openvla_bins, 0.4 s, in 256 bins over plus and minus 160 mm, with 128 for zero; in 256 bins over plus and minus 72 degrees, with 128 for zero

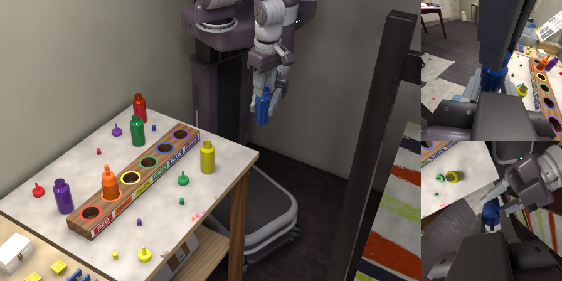R 147 -142 1351, 0 79 62, 75 -41 52, 32. L 146 -92 1389, -33 76 -55, -94 -21 27, 42. Base. Camera 997, 0 -79 -62

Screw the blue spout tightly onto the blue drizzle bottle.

128 128 128 128 129 128 120 128 128 128 128 128 128 86 128 128 128
